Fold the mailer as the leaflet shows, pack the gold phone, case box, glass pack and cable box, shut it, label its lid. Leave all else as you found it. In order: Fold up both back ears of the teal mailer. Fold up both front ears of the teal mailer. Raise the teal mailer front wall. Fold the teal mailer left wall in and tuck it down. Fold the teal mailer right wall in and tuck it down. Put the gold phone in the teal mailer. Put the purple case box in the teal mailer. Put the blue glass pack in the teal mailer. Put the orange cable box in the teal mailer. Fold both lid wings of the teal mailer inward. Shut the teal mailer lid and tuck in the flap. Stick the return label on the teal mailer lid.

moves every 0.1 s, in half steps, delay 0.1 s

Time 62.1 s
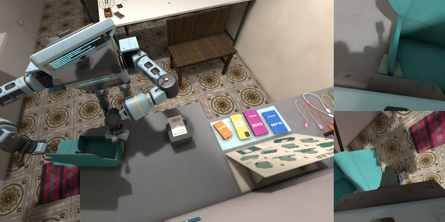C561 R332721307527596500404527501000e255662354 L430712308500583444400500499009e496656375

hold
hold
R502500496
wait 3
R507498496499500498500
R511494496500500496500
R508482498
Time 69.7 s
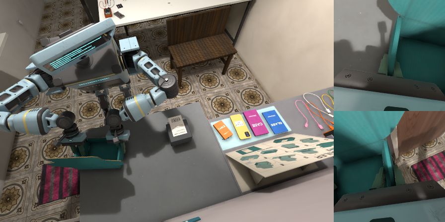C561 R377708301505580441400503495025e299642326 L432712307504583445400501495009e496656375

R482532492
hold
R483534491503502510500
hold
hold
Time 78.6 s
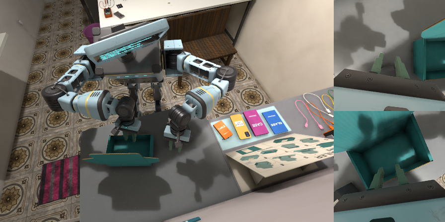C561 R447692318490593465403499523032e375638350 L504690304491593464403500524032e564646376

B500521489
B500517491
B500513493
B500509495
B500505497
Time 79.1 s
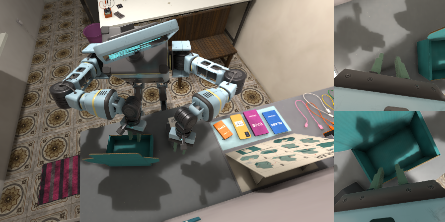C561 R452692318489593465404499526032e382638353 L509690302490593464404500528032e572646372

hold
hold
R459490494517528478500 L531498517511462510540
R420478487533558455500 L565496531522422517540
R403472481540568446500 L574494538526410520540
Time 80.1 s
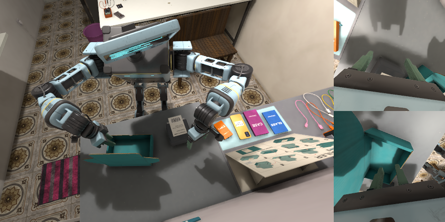C561 R424683312535594500454517587032e348650362 L532688314493598483426483435088e583647382

R431462478550566454500e448520538 L568498536527408521500e528506544
R452460482556562462500 L569500538526408520500
R474462488566558470500 L573502536519408517500
R488466491576556476500 L579504535513408513500
R493466492580554478500 L583506534504406507500
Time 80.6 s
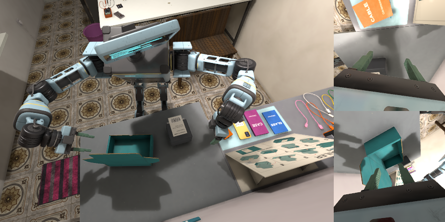C561 R407673307571570508515474595050e336656370 L551688324482598496506497400088e591651395

R495466491580554478500 L589508536501404502500
R496466489579554476500 L590510537500402500500
R497466483579554476500e486500511 L591514536500402500500
R500470481581552480500 L591516536498404501500
R503472477584548481500 L592516538498404501500
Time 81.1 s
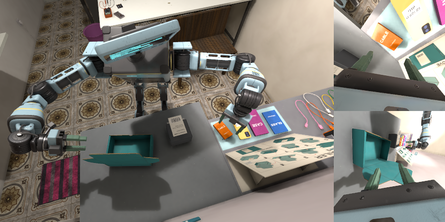C561 R405664303589544509538415535050e334657371 L575691334488598483583500444088e598659415

R504476479590538486500 L593516540500402500500
R506480478594528491500 L587516537502408499500
R511482475597522491500 L553510522499444498500
R511484472596522489500e528488476 L518504508499480498500
R511486472594522491500e525488480 Le499496503
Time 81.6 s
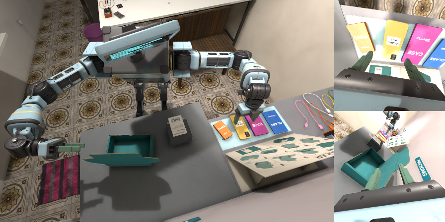C561 R407657297596527506526420446050e337656368 L597695344504598479598500519088e600665427

R512486470595522492500e524492481
R514488469597522491500e523496484 Le499504498
R513486471590520491500e519496489 L499498498
R508492482557512494500e512496493
hold
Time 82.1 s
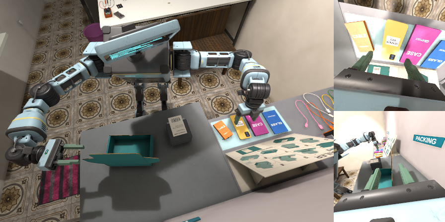C561 R410654289599513503504492400050e343654364 L597695344504598479598500521088e600665428

hold
hold
hold
hold
R499500503
hold
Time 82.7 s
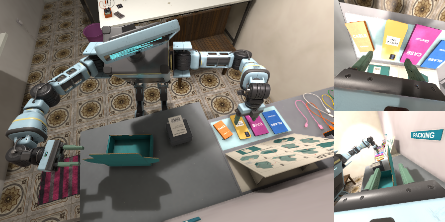C561 R411653288599512502502500400050e344653364 L597695344504598479598500520088e600665427

hold
hold
L505532504500500500497
L507562508
L506574506500498500497
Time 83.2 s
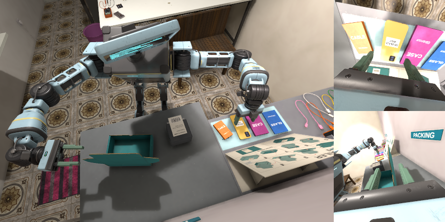C561 R410653289599512502502500400050e343653364 L597699345505598480598500521085e600665428

L502568503
L501552502500500500497
L500530500
L498512501500500500497
hold
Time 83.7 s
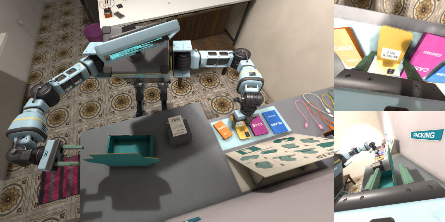C561 R411653289599512502502500400050e343653364 L598713345505598480598499521076e600667432

hold
L500500500500500500497
hold
L500500500500500500497
hold
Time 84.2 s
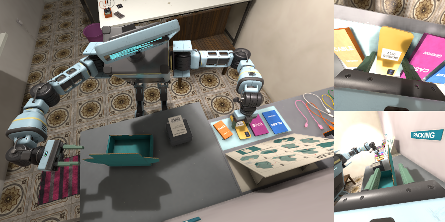C561 R411653289599512502502500400050e343653364 L598713345505598480598499521070e600667432

L500500500500500500497
hold
L499500498500500500497
hold
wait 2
L500452500
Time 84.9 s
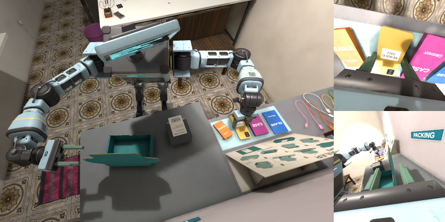C561 R411653289599512502502500400050e343653364 L598713345505598480598499521067e600667432

L495406499
R500500500 L475388494500504500500
L455402487500510500500
L419430474500528500500
L388460464500546500500
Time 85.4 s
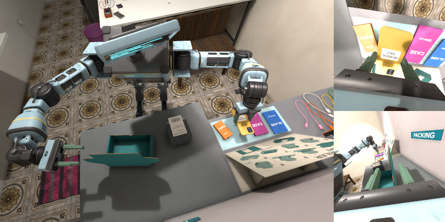C561 R411653289599512502502500400050e343653364 L591690343503598479599500515067e600664426

L372484460500552500500
L369496459501550502500
L369502459501548502500e478462427
L369502459500548500500e474456425
L370500461500548500500e465460418
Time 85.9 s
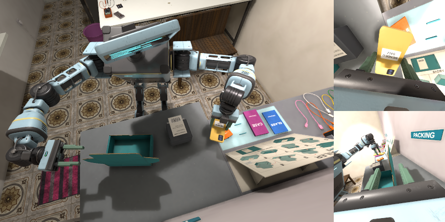C561 R411653289599512502502500400050e343653364 L556687332494598480595500469067e597657408

L370504461501548502500e457468412
L369500459500548500500e449470410
L369500459498548501500e439474408
L370502461499548503500e430480409
L371500463501548502500e423484413
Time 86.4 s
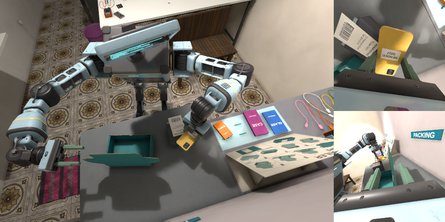C561 R411653289599512502502500400050e343653364 L520687321486598485571500430067e584647383

L370502465500548500500e413484417
L372504472498546501500
L377504477498538501500
L385508482500530500500
L390508486498528501500
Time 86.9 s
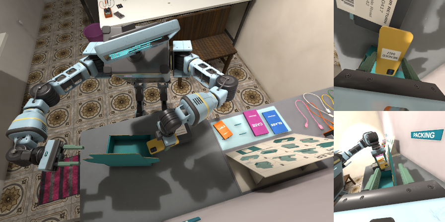C561 R411653289599512502502500400050e343653364 L486688312481598493537500407067e560644362

L390508491498528501500
L389508494500528500500e405500466
L389510494500528500500e398502470
L389510494498528501500e398504477
L396508494498526501500
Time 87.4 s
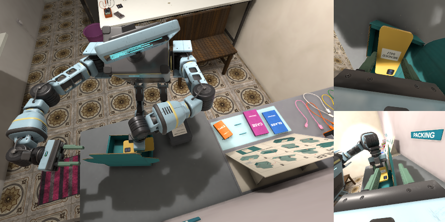C561 R411653289599512502502500400050e343653364 L452691310480598499508500400067e528646350

L435504497500516500500
hold
hold
hold
hold
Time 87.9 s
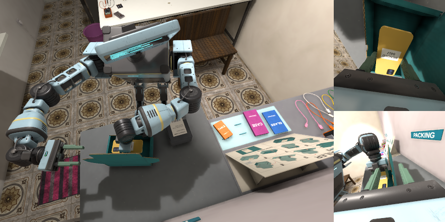C561 R411653289599512502502500400050e343653364 L444692309480598500501500400067e520646349

hold
L499538498
L501576497
L501590497
L501582497499502503500
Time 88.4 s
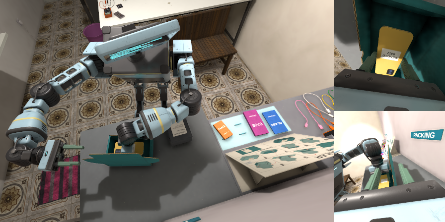C561 R411653289599512502502500400050e343653364 L444703309480598500501500400067e521651348

L500560500
L501534502
L500512500
L500504500
hold
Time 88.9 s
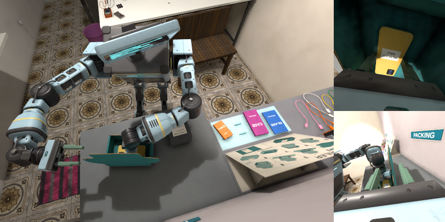C561 R411653289599512502502500400050e343653364 L444714308479598500501500400067e522658347

hold
L500502500502500499516
hold
hold
hold
L498472501
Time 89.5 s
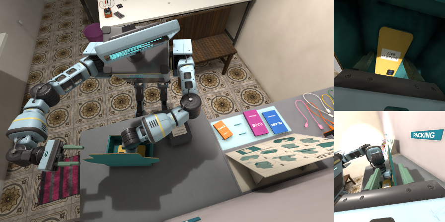C561 R411653289599512502502500400050e343653364 L444714308479598500501500400083e521658347

L499428503
L507398503500498500519
L521396504499494498500e517440513
L556418504499484498500
L599454506500470500500
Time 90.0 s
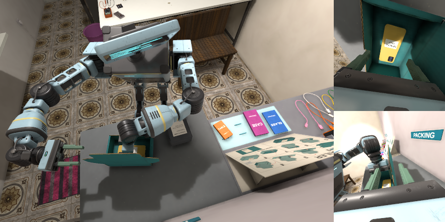C561 R411653289599512502502500400050e343653364 L447693309479598499504500400102e523648348

L627482506501460502500
L636490505501460502500
L635492508500460500500e615492548
L633492512502460499500
L634494518502460499500
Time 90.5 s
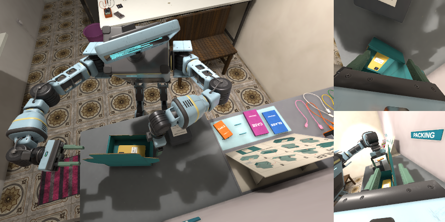C561 R411653289599512502502500400050e343653364 L482688312480598491539500408102e552644358

L633496521500462500500
L632498526500462500500e592508576
L631500532502462499500e582510579
L631500536501462497500e576516585
L631502536501464497500e568520587
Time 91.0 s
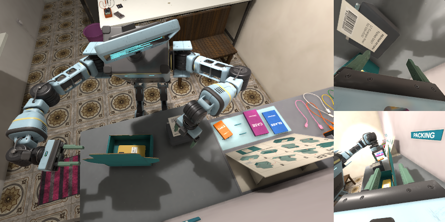C561 R411653289599512502502500400050e343653364 L518687319485598485570500428102e578646377

L629500537500464500500
L629500537500462500500
L632502538502462499500
L629502537502464499500
L629502537500464500500
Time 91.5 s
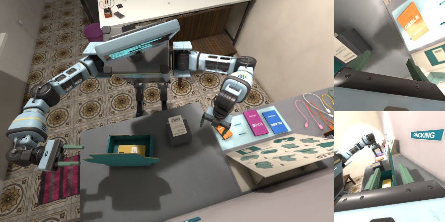C561 R411653289599512502502500400050e343653364 L554688330491598481590500457102e594654402

L631500536499462498500
L631504536501462497500
L630508539502462499500
L630512539500462500500
L629516537499464498500
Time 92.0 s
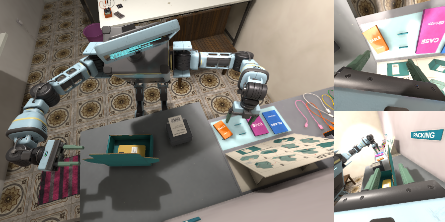C561 R411653289599512502502500400050e343653364 L589689341498598479600501492102e600662421

L629522537501464497500e502518538
L629524537500462500500
L598520528500470500500
L548510514
hold
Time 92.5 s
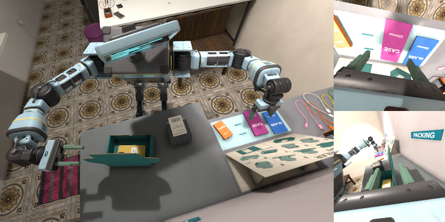C561 R411653289599512502502500400050e343653364 L620695350504598480598501522102e600666431

hold
hold
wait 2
L499500498
hold
hold
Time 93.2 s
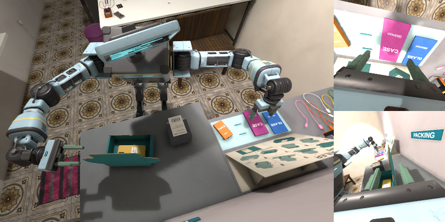C561 R411653289599512502502500400050e343653364 L620695350504598480598500522102e600666431

hold
L504528502500498500497
L506558506
L506570506500500500497
L503566505
L501550502500500500497
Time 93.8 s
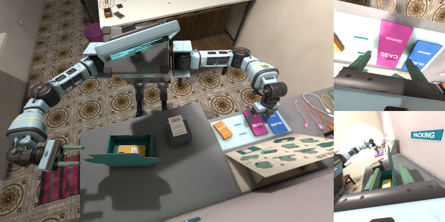C561 R411653289599512502502500400050e343653364 L621705351505598480597500523097e600667434

L500534500
L500516500500500500497
hold
L500500500500500500497
hold
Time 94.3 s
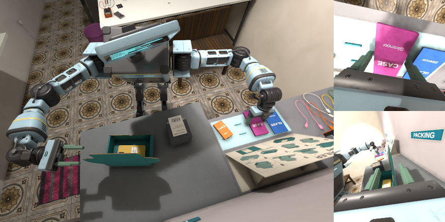C561 R411653289599512502502500400050e343653364 L621713351505598480597500523091e600667436

L500500500500500500497
hold
L500500500500500500497
hold
L500500500500500500497
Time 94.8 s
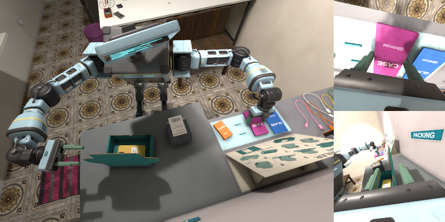C561 R411653289599512502502500400050e343653364 L621713351505598480597500523082e600667436

hold
L500500500500500500497
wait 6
L501498502
hold
hold
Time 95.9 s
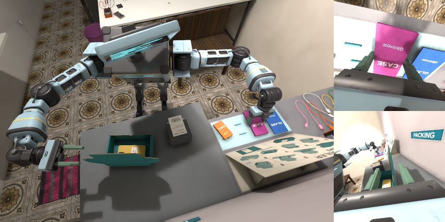C561 R411653289599512502502500400050e343653364 L621712351505598480597500523079e600667436

hold
L500454500
L497408499
L481394495
L458404488500504500500
L423428476500522500500
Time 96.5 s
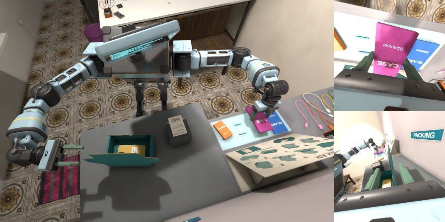C561 R411653289599512502502500400050e343653364 L619697351505598480597500523079e600666433

L395456467500538500500
L380480462500542500500
L374496461500542500500
L372504460500540500500
L370504461501540502500
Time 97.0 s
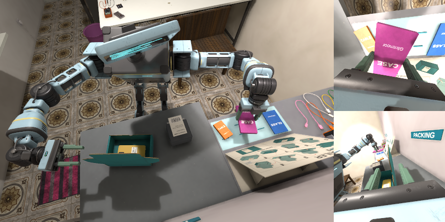C561 R411653289599512502502500400050e343653364 L592686342499598479600499492079e600663423

L373502462501538502500
L372502460501540502500
L373502462500540500500
L373502462500538500500
L373502462499538503500
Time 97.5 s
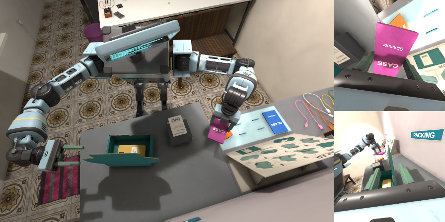C561 R411653289599512502502500400050e343653364 L557686331492598482590499456079e596660404

L373502462499540503500
L374502463500540500500
L374502463500538500500
L372502464500538500500
L375502465500538500500
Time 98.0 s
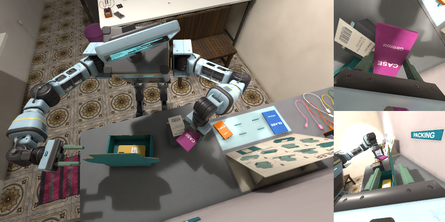C561 R411653289599512502502500400050e343653364 L519687320485598487565500424079e577659373

Re499500498 L374504468498538501500e424428443
L375506474498538501500e422426451
L381502480498534501500
L387510486501530502500
L392508487501526502500
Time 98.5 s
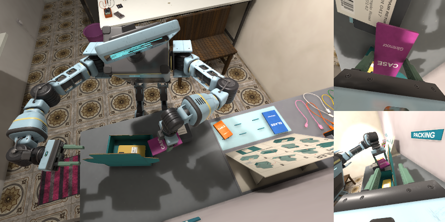C561 R411653289599512502502500400050e343654364 L488688313481598492538500407079e559649360

L393510492500526500500
L392508494498528501500
L390508495498528501500
L392510494498526501500
L399510495498524501500e403500485
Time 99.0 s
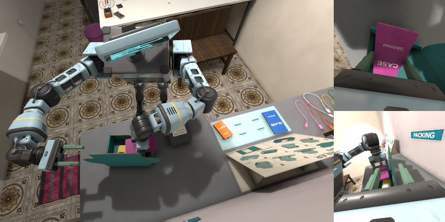C561 R411653289599512502502500400050e343654364 L458690310480598498513500401079e534650350

L438506497500516500500e439498495
Le481498500
L502498499
hold
L500506500
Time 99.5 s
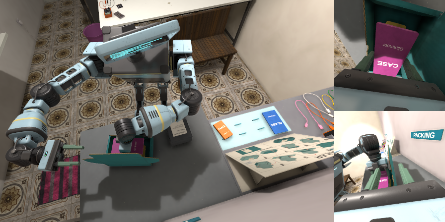C561 R411653289599512502502500400050e343654364 L444692309479598500500500400079e520650348

L499536498
L501566497
L502578496
L500572496
L499552498
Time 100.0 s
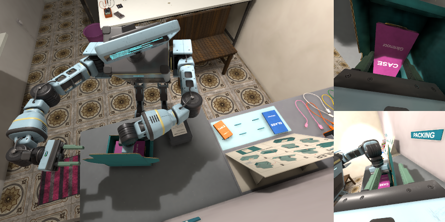C561 R411653289599512502502500400050e343654364 L445705309479598500501500400079e522658347

L500532500
L500512500
hold
hold
L500502500500500500516
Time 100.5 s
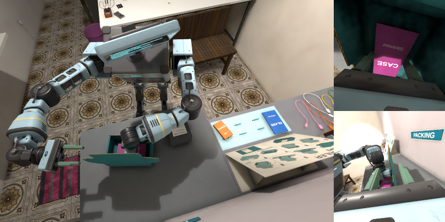C561 R411653289599512502502500400050e343654364 L444711308479598500501500400079e522661347

hold
L500500500
hold
L501478502
L499442503
